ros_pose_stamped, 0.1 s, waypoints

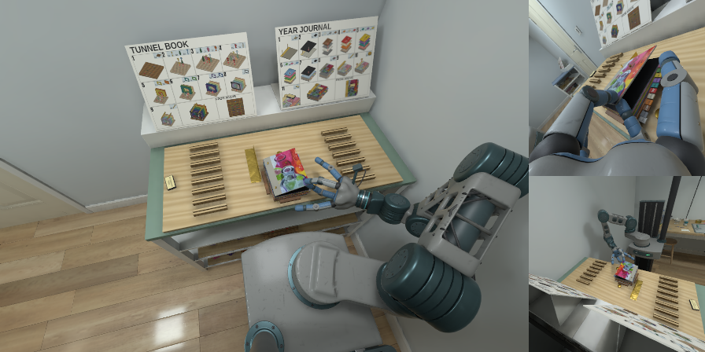R 345 -67 93, 59 79 -19, 2 -25 -97, 2, tips 0 -11 157, 97 0 156, 0 10 157, -97 0 157. Base. Head -10 58. Camera 8 150 735, 52 -9 -85, -17 -99 0
pose: {position: {x: 0.3449, y: -0.0672, z: 0.0932}, orientation: {x: -0.751, y: 0.180, z: -0.251, w: 0.583}}
gripper: {position: 0.0020}
thumb: {thumb_x: 0.0000, thumb_y: -0.0111, thumb_z: 0.1572}
index: {index_x: 0.0969, index_y: 0.0000, index_z: 0.1563}
middle: {middle_x: 0.0000, middle_y: 0.0099, middle_z: 0.1572}
ring: {ring_x: -0.0970, ring_y: 0.0000, ring_z: 0.1567}
base: {forward: 0.0000, left: 0.0000, turn_left: 0.000}
head: {pan: -0.173, tilt: 1.014}

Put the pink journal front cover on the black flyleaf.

pose: {position: {x: 0.3447, y: -0.0666, z: 0.0934}, orientation: {x: -0.775, y: 0.185, z: -0.240, w: 0.554}}
gripper: {position: 0.0080}
thumb: {thumb_x: 0.0000, thumb_y: -0.0155, thumb_z: 0.1564}
middle: {middle_x: 0.0000, middle_y: 0.0140, middle_z: 0.1561}
ring: {ring_x: -0.0966, ring_y: 0.0000, ring_z: 0.1569}
base: {forward: 0.0003, left: 0.0000, turn_left: -0.001}
head: {pan: -0.177, tilt: 1.008}
